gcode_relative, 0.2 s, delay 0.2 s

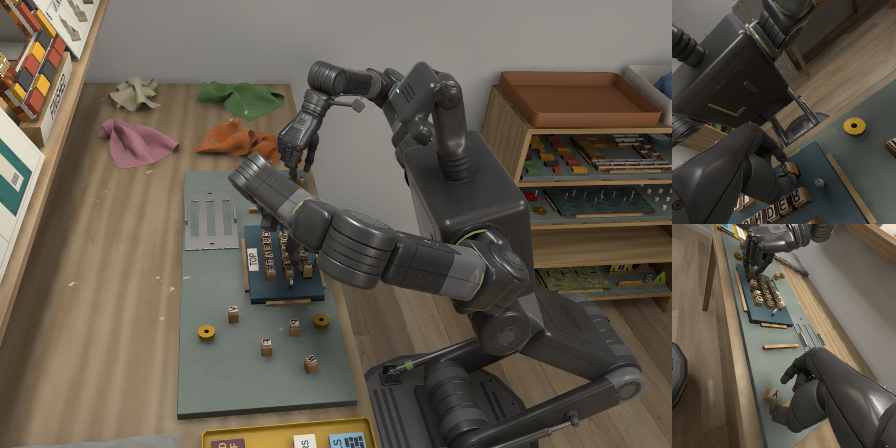R 368 -287 62, 0 0 -100, 71 71 0, 18, tips 15 23 124, 15 71 126, 6 43 74, -10 40 66, -21 39 59. L 399 53 58, 0 0 -100, 100 -1 0, 6, tips 15 -31 124, 16 -59 126, 6 -45 62, -10 -43 56, -22 -42 51. Base. Camera 592 1049 894, -19 -79 -58, -98 18 8

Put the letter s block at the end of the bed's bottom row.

T1 G91 G1 X0.0 Y0.0 Z0.0 A0.0 B0.0 C0.0 S18.2
T2 G91 G1 X0.3 Y0.1 Z-2.1 A0.0 B0.0 C0.0 S0.0
